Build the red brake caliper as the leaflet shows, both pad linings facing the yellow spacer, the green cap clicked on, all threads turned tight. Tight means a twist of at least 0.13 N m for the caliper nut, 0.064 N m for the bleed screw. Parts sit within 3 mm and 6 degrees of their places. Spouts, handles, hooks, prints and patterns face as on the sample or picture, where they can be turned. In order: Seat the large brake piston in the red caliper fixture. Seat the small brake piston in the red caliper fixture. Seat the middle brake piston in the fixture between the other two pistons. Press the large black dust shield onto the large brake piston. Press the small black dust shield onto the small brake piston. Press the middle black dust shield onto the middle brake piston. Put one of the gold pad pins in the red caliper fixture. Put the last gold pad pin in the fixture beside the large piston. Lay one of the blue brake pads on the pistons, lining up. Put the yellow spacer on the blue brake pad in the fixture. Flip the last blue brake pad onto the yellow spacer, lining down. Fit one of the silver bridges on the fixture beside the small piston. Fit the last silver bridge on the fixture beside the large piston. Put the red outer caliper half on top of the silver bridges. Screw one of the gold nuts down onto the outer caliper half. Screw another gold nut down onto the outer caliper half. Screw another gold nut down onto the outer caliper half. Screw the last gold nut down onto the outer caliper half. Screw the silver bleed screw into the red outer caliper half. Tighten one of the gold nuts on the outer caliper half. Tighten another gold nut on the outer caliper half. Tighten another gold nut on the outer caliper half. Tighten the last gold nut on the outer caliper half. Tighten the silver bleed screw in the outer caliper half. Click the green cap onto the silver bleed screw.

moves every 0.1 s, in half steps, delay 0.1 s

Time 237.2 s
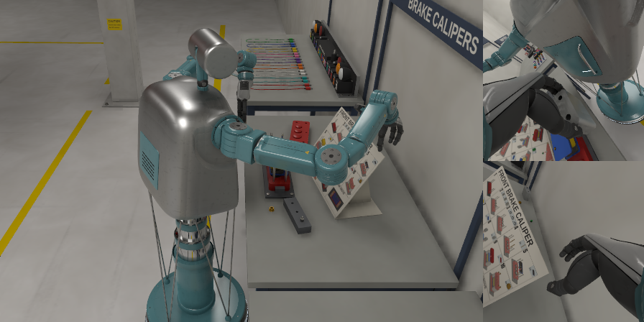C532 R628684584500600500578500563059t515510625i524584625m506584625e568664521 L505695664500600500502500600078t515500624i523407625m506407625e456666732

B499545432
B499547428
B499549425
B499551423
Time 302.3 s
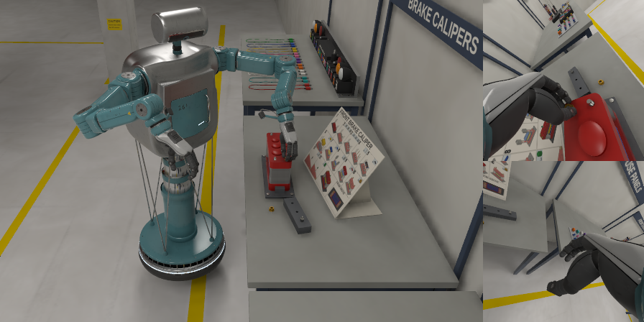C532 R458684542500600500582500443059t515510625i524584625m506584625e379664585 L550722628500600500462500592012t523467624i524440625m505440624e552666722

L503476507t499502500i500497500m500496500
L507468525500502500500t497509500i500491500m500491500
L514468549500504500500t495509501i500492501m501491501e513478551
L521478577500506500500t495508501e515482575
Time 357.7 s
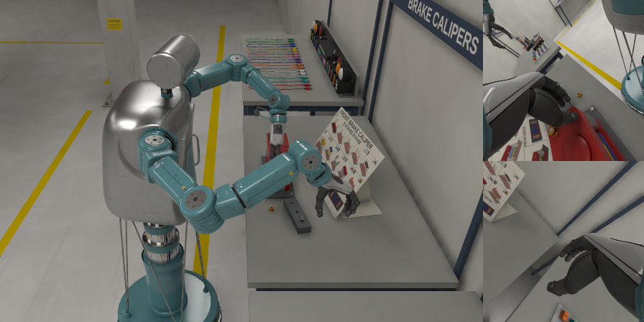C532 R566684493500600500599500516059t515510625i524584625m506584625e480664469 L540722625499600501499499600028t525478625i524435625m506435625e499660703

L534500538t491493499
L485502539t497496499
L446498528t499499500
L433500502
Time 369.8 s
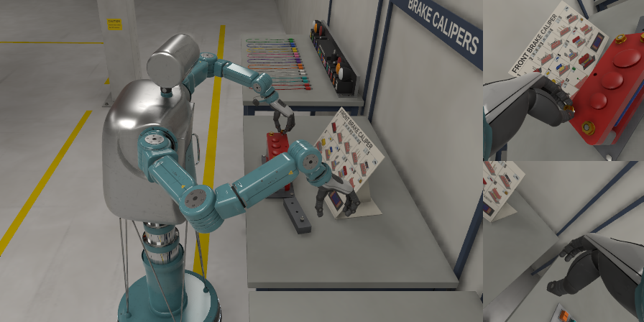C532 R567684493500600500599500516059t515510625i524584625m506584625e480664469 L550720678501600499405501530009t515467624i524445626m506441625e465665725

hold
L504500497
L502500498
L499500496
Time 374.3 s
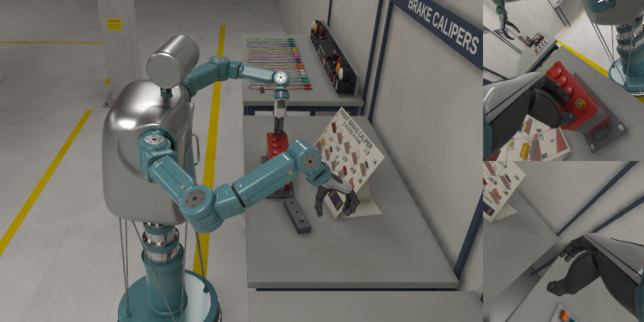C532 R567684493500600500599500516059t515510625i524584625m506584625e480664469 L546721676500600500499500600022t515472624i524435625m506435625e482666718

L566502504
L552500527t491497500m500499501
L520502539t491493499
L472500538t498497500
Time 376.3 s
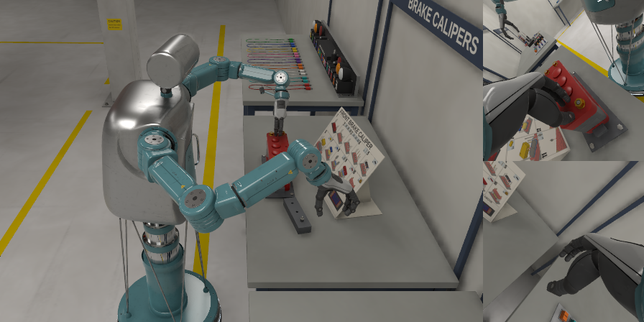C532 R567684493500600500599500516059t515510625i524584625m506584625e480664469 L546721676500600500499500600022t515472625i524435625m507435626e482666718

L566502504
L552500527t491497499
L519500537t491493499
L472498538t498498500
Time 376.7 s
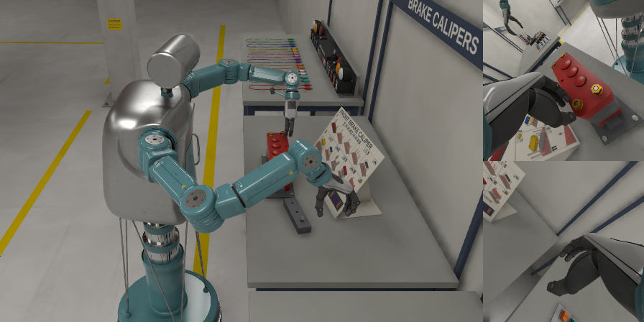C532 R567684493500600500599500516059t515510625i524584625m506584625e480664469 L555721680499600500500500600022t514472624i524435625m507435626e489667712

L439498524
L432502496t501501500
L445502476m500501499
L485502464m500505498e494494503
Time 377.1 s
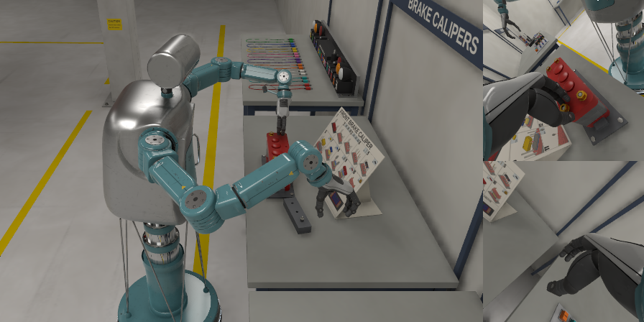C532 R567684493500600500599500516059t515510625i524584625m506584625e480664469 L544721680500600500499500600022t514472625i524435626m507434626e479667719

L527500460e535494479
L559500479
L566500504
L552502527t491496499
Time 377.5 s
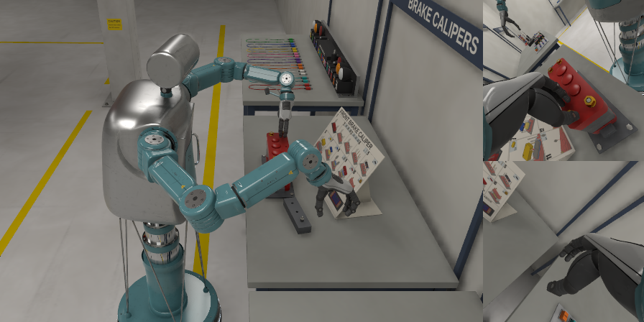C532 R566684493500600500599500516059t515510625i524584625m506584625e480664469 L552721676500600500499500600027t520478626i524435625m507435625e488667714

L519502537t493493498
L471500538t499498499
L439498524
L432502496
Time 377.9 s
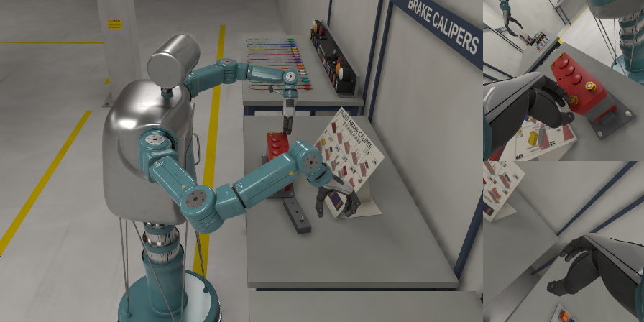C532 R567684493500600500599500516059t515510625i524584625m506584625e480664469 L552721681500600500499500600024t514471624i524429626m506435625e487667714

L447502479m500501500
L492504481
L537500489e535496479
L538500495
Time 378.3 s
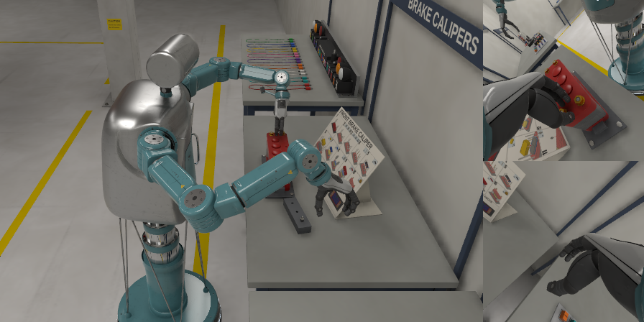C532 R567684493500600500599500516059t515510625i524584625m506584625e480664469 L546721679500600500499500600022t515472624i524435625m506435625e480667719

L516500499
hold
hold
hold
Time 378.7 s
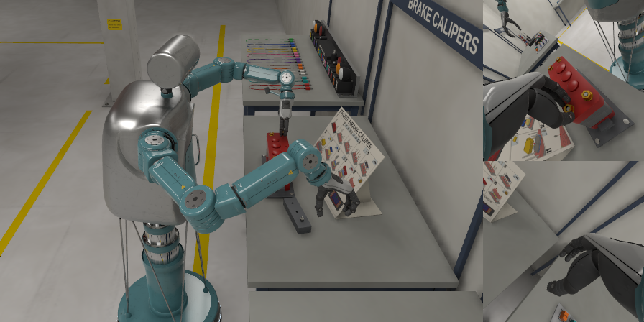C532 R567684493500600500599500516059t515510625i524584625m506584625e480665469 L549721678500600500499500600022t515472624i524435625m506435625e485667716

L474500501
L453500499
L477500484
L523502471
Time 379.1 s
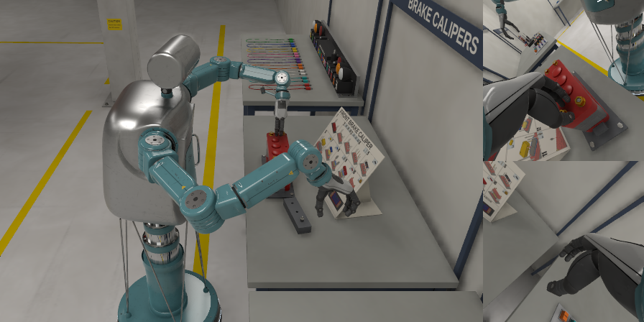C532 R566684493500600500599500516059t515510625i524584625m506584625e480665469 L544721677500600500499500600022t515472624i524435625m506435625e480667719

L559502481500500500500
L568500504
L552500527t491497500
L519502537t492493499e509496492
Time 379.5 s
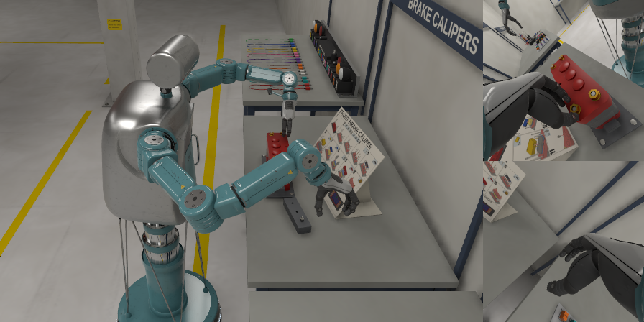C532 R567684493500600500599500516059t515510625i524584625m506584625e480665469 L554721677500600500499500600025t518475625i524435625m506435625e488668714

L472500536t498498500e470492522
L439498524t500499500e444494539
L432502496t501500500i500501500e442496539
L447502475i500506498
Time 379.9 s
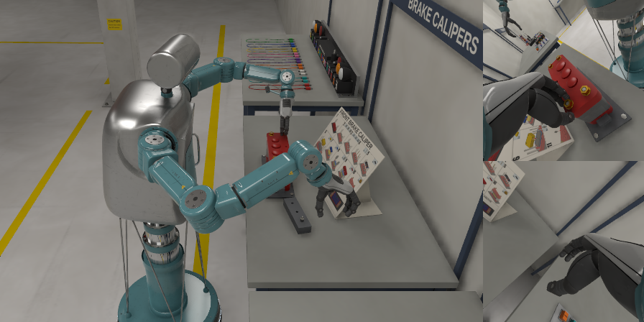C532 R567684493500600500599500516059t515510625i524584625m506584625e480664469 L547721681501600500499500600025t514471624i524433626m506430627e481666718

L485502462i500502499
L527498460
L557502479
L566502506
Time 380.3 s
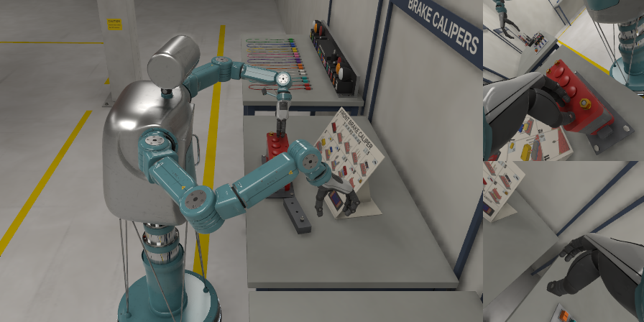C532 R567684493500600500599500516059t515510625i524584625m506584625e480665469 L549722675499600501499499600024t523475625i524435625m506435626e485667716

L552500529
L521500537t491493499
L472500536t498498500
L439500522
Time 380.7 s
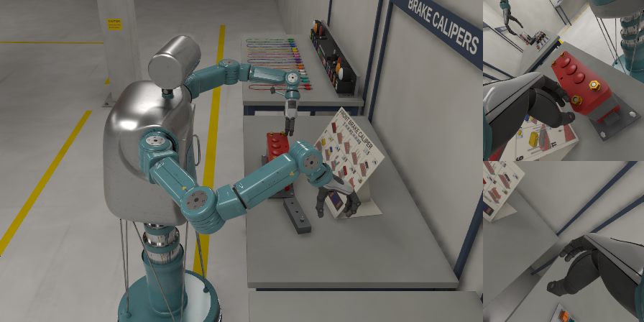C532 R567684493500600500599500516059t515510625i524584625m506584625e480665469 L554722681500600500499500600022t514471624i524434625m506435626e487668714

L432502496t501501500i500501500e442492537
L447502475i500506499
L485502464i500502500m501505498
L527502460
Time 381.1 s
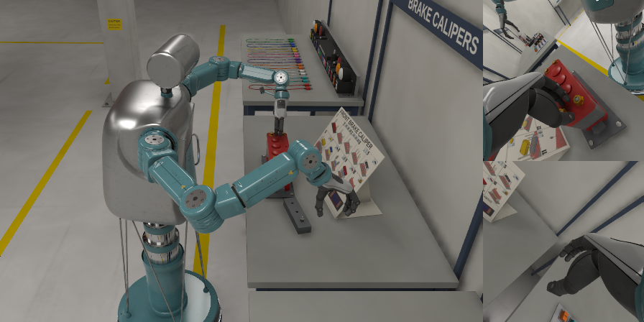C532 R567684493500600500599500516059t515510625i524584625m506584625e480664469 L544722678500600500499500600022t515472624i524435625m506434625e480667719

L559500479
L566500504
L552500527t491496499i500499500m500499500
L519502537t492492498
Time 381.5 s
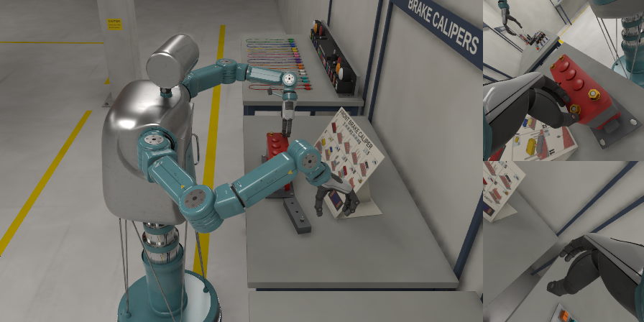C532 R567684493500600500599500516059t515510625i524584625m506584625e480664469 L554722676500600500499500600025t517475625i524435625m507435625e487668714

L472500538t499497499
L439498524t501499500e443490541
L432500496i500502500
L445502476t501501501i500507499m500501500
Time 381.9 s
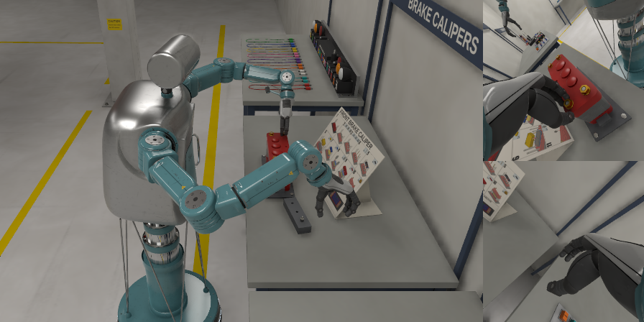C532 R567684493500600500599500516059t515510625i524584625m506584625e480665469 L547722681501600500499500600025t515471624i524433626m506430626e481667718

L485502462m500506499
L527500460i500501500m500502500
L559500479
L566500504i500499500
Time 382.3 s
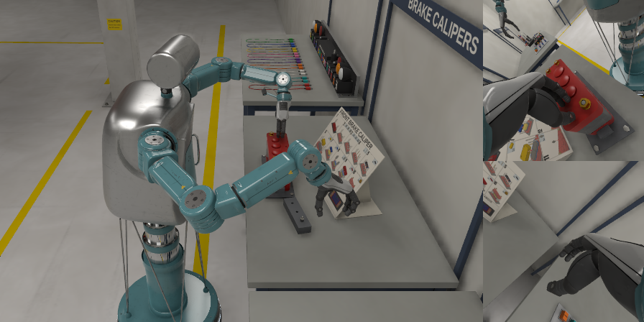C532 R567684493500600500599500516059t515510625i524584625m506584625e480665469 L549722675499600501499499600025t523475625i524435625m507435625e485667716

L552500527t491497499
L519502537t491493498
L472500538t498497499
L439498524t500499500e444490539
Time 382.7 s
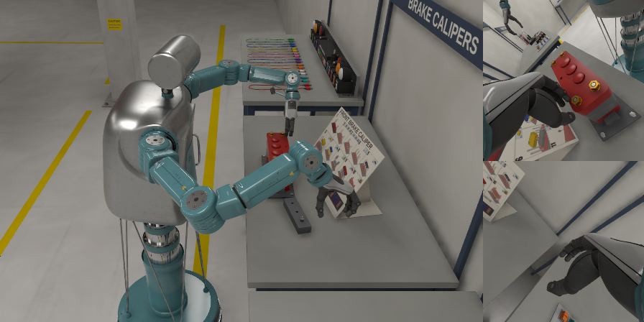C532 R567684493500600500599500516059t515510625i524584625m506584625e480665469 L553722681500600500499500600022t514471624i524433626m507435625e487668714

L432500496i500502500
L445500478500492502500i500508499
L488502482500454502500
L537498491500414500500i500501500
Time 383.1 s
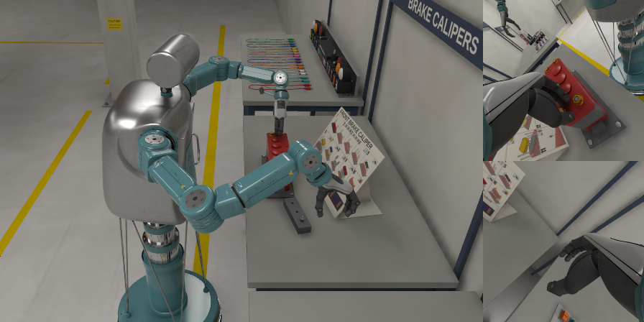C532 R567684493500600500599500516059t515510625i524584625m506584625e480664469 L544722679500600501486499599021t515471624i524435626m507434625e477667721

L540500497500402500500
L516498499498404500500i500499500
L500498500500410498500
L498500500500414498500
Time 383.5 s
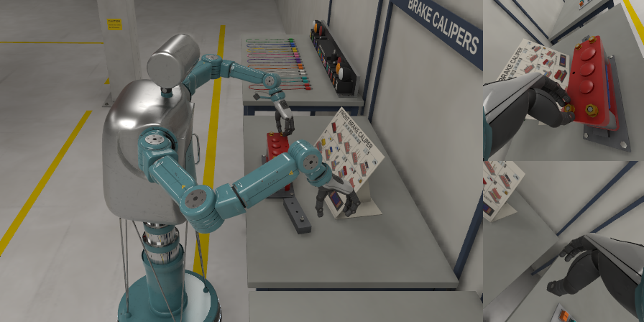C532 R567684493500600500599500516059t515510625i524584625m506584625e480664469 L549722679499600501426499567021t515471624i524435626m507435625e468666724

L502500498498418500500
L502498500498438498500
L502498500500470498500e496492503
hold
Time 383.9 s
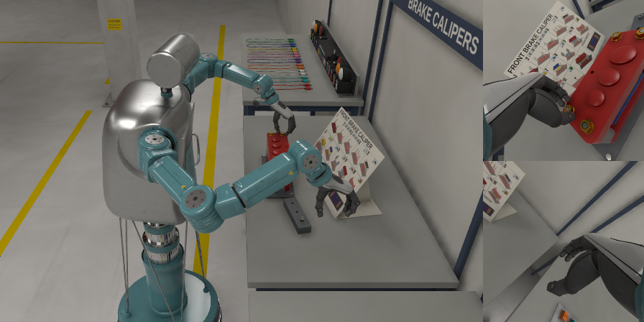C532 R567684493500600500599500516059t515510625i524584625m506584625e480664469 L549722678500600500405500532022t515471624i524435626m507435625e466665725

hold
hold
L498502502t500497500i500504500m500504500
L498504502t500495500i500505500m500505500
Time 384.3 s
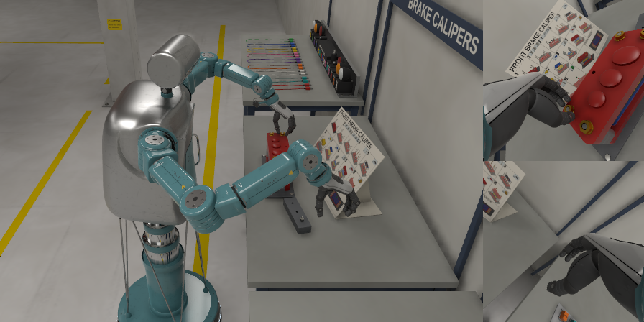C532 R567684493500600500599500516059t515510625i524584625m506584625e480664469 L549722678500600500405500531021t515471624i524435626m507435625e466664725

Li500506500m500505500
Lt500499500i500501500m500501500
Lt501491497i499503498m500503498
L502500500500504500500t502484494i499506497m499506496
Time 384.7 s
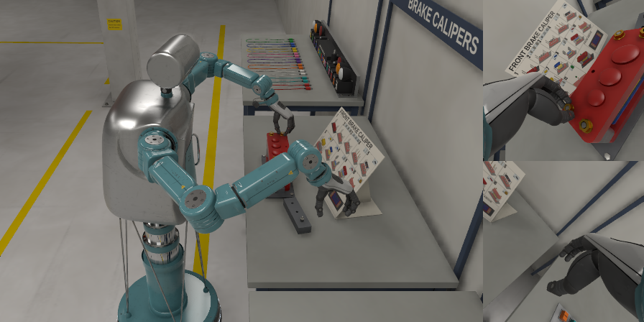C532 R567684493500600500599500516059t515510625i524584625m506584625e480664469 L549722679500600500405500531014t515468624i524440625m507439625e466665725

L502500500500526500500t501489497i499504499m499504498
L502500502500552500500t501486495i499505498m499506497
L502500502500572500500t501479492i498509497m500510496
L502500500500580500500t501474489i498512496m500512495
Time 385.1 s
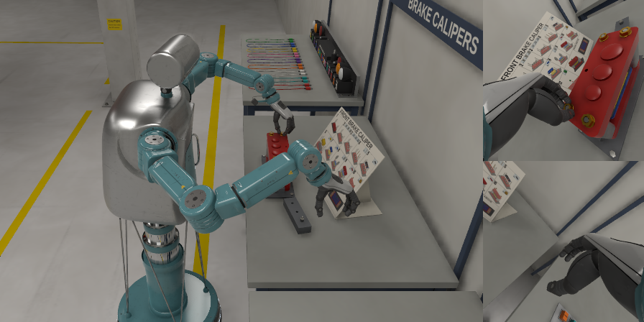C532 R567684493500600500599500516059t515510625i524584625m506584625e480664469 L549722679500600501419499559011t518466624i523440625m506440624e467665725

L502500498498580500500t500471487i498515494m500513494
L499498496498570500500t501469485i497517493m499513493
L497498496500546500500t500471487m500510495
Lt498474488i497516493m500508495
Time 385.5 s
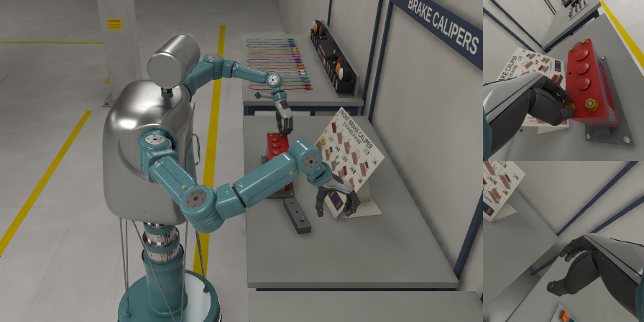C532 R567684493500600500599500516059t515510625i524584625m506584625e480664469 L550722679500600500455500589007t519464623i524439625m505445623e474666722

L499498496t497477490i498515494m501505497
Lt496479491i498514495m500504498
Lt496480492i497513495m500503498
Lt497489496i498507498m500502499
Lt500499500i500501500m501500500
L499496496t500501500i500499500m500499500
Lt500501500i500498500m500498500
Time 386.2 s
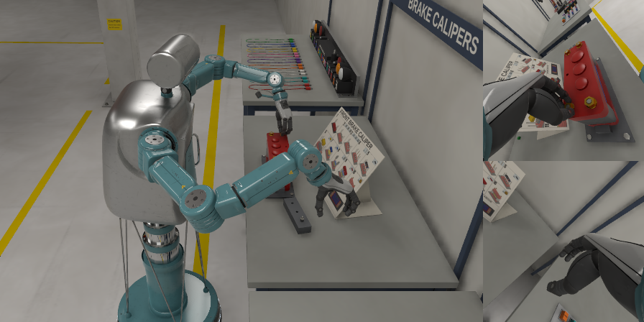C532 R567684493500600500599500516059t515510625i524584625m506584625e480664469 L550722679500600500456500590009t519466624i525439625m505444623e474666722

L499490496t500501500i500498500m500497500
L503474493t500501499i500497500m500497500
L512464479t498506500i500494500m501492501
L528468456500496500500t497507500i499495500m501492501e532484484
